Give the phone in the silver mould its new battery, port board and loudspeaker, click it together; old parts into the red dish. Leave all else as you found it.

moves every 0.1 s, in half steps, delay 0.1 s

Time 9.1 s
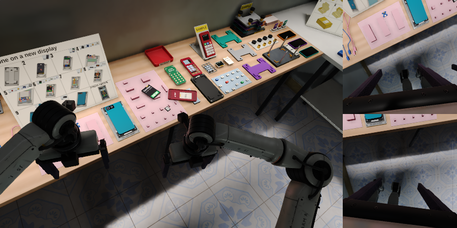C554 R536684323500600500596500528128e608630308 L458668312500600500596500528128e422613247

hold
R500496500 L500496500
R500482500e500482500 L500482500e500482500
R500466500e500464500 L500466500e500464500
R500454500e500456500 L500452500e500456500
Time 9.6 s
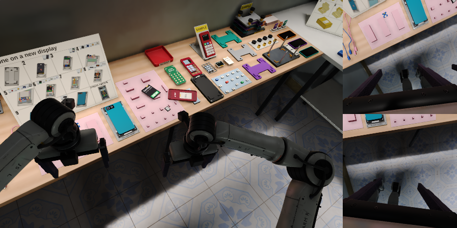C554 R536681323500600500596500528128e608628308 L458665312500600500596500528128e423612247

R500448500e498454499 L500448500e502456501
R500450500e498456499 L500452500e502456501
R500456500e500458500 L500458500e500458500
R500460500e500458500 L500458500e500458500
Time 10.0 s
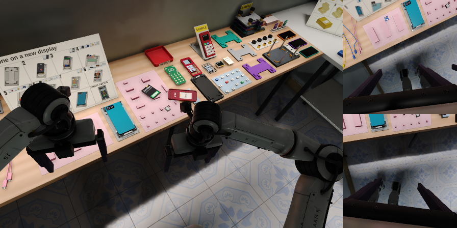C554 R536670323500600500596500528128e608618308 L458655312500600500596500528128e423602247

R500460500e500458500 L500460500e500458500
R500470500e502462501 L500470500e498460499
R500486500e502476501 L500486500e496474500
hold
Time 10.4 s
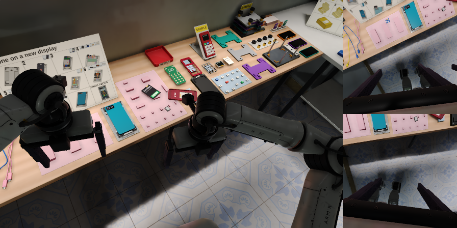C554 R536663323500600500596500528128e608609308 L458647312500600500596500528128e423593247

R500500500
hold
hold
hold
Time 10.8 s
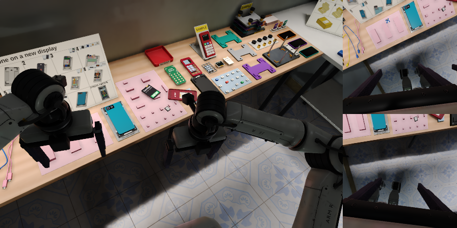C554 R536663323500600500596500528128e608608308 L458647312500600500596500528128e422592247

B502500497
B505500490
B510500481
B515500472
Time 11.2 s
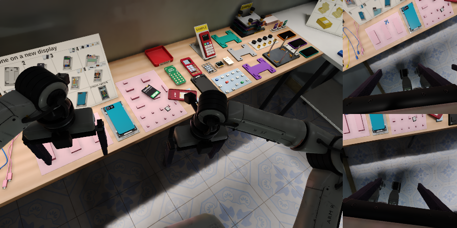C554 R538663324500600500597500526128e609608308 L459647315500600500597500526128e423592249

L501500503 B520499463
R502502501 B523499455
B527499449
R502500501 L502500501 B530498442
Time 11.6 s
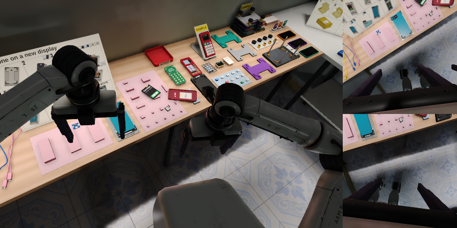C554 R549663331500600500599500514128e617608306 L470647332500600500599500514128e425592268

B534498436
B536498431
B538498427
R501500498 B540497424
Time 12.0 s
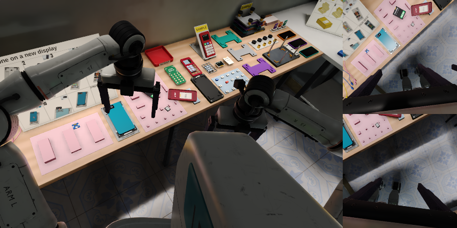C554 R569663340500600500600500494128e631608302 L492647356500600500600500495128e435592302

L503500499 B542497421
B542497419
B542496418
B542496419
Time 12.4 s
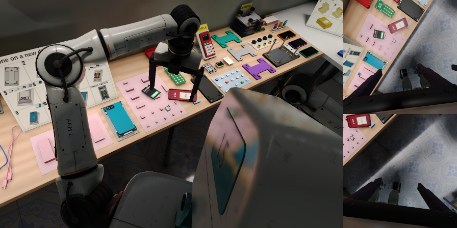C554 R596663344500600500596500470128e646608293 L525647379500600500596500471128e456592339

B542497421
B541498423
B539498426
B537497430
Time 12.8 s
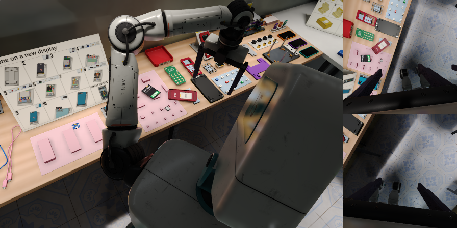C554 R622663343500600500586500448128e659608280 L562647393500600500586500449128e486592371

B534497435
B531498440
B527499447
L497498501 B524499454
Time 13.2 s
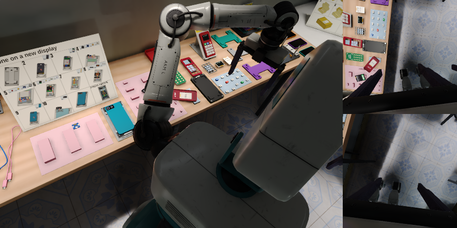C554 R643663336500600500574500433128e667608268 L593647397500600500574500433128e516592392

B520499462
R499500502 B516500470
L498500499 B511500478
B507500486
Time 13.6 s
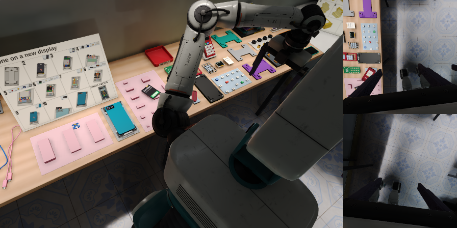C554 R654663331500600500566500425128e671608260 L611647397500600500566500425128e535592401

L497500501
B501500503
B502500511
B503500517
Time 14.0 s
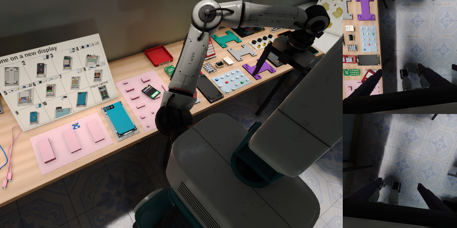C554 R655663331500600500566500425128e671608259 L612647398500600500566500425128e539592403

B505500523
R499500502 B506500529
L497500501 B507500536
R499500502 B508501541
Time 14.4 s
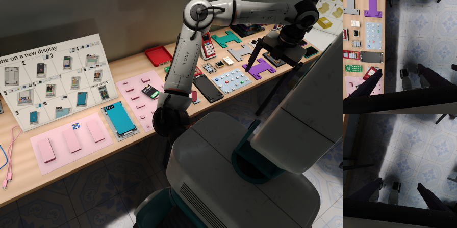C554 R653663341500600500571500430128e675608268 L606647404500600500571500430128e533592403

B509501547
B510501552
B511500557
B512500562
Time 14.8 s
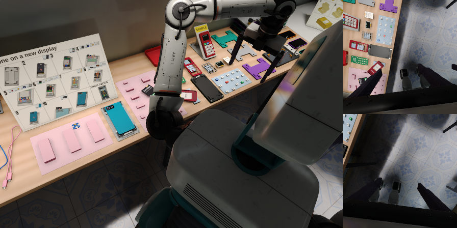C554 R648663358500600500581500441128e679608289 L591647413500600500581500441128e519592402

R499500502 B513501567
B514501570
L497500501 B514501573
B514501577
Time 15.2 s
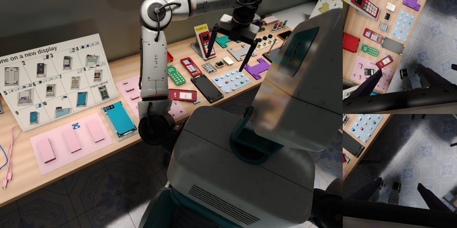C554 R636663381500600500591500459128e681608318 L569647423500600500591500459128e502592397

B515501580
B516501581
B516501582
B516501584
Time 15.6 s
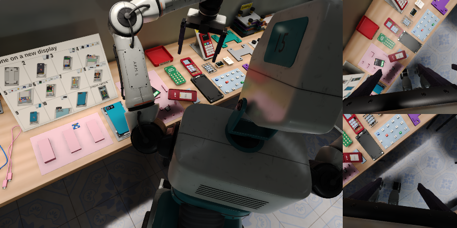C554 R616663403500600500598500483128e675608353 L541647428500600500598500483128e482592387

B516502584
B516502584
B516501584
B516501583
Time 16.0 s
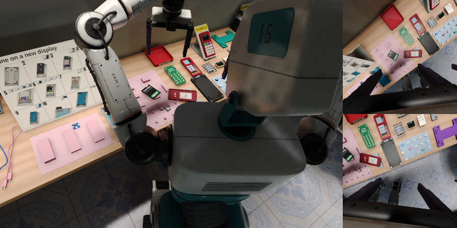C554 R590663421500600500600500508128e660608388 L511647426500600500600500508128e465592371

B516501581
B515501578
B514501576
B514501573
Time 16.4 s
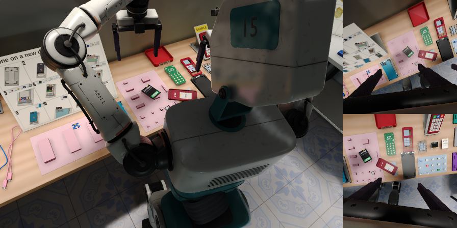C554 R562663432500600500595500532128e638608417 L484647417500600500595500532128e453592352

B514501570
B513501566
B512501562
B511500557
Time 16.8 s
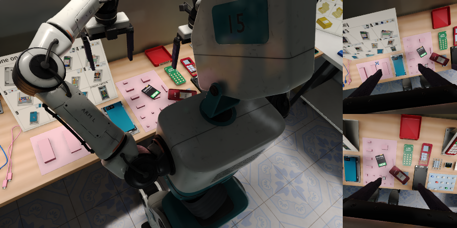C554 R536663435500600500586500551128e613608436 L463647404500600500586500552128e446592334

B510500551
R502500501 B508500546
L502500501 B507501541
B507501535
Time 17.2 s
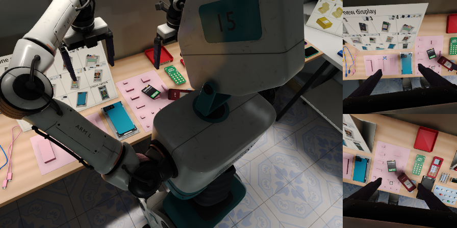C554 R518663434500600500577500564128e592608447 L450647392500600500577500564128e444592320

B506500528
L499500502 B504500522
B503500516
R503498499 L502500501 B502500509
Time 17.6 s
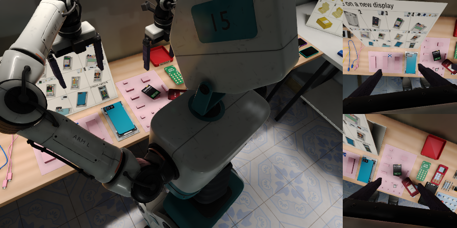C554 R508663432500600500572500570128e580608452 L444647385500600500571500570128e444592312

R502500501
hold
hold
hold
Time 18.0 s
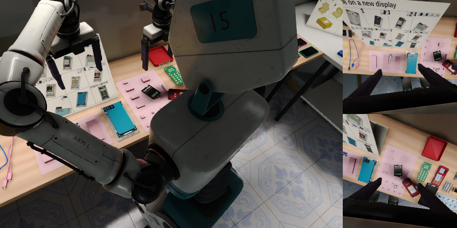C554 R507663432500600500571500571128e578608453 L444647385500600500571500571128e444592310

hold
hold
R501508503500502500460 L506512501500500500460
R501522507500504500460 L514528502500502500460
R501540513500508500460 L526552505500504500460
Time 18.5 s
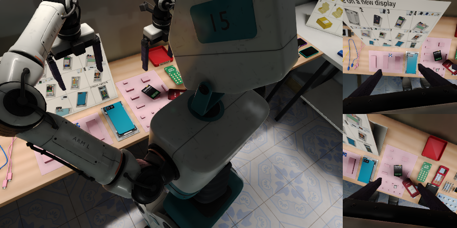C554 R507664432500600500571500570128e578608453 L445649385500600500571500571128e443592310

R499558522500512500500 L539574506500508500500
R501574527500516500500 L547590508500510500478e489516510
R502582529500520500460 L551596509500512500500e493516516
R501576527500518500460 L553598508500512500500e491520525
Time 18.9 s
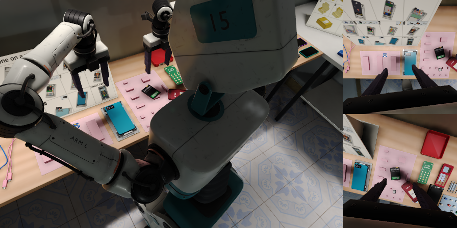C554 R507678437500600500578500562081e579614456 L453666386499600500575500566085e441595312

R501564522500514500460 L551598507501512498500e492524529
R502546516502510501477 L550598506501512498500e494524534
R500528509 L547598508500512500500e495528541
R500512504 L541594507500510500500e497528542
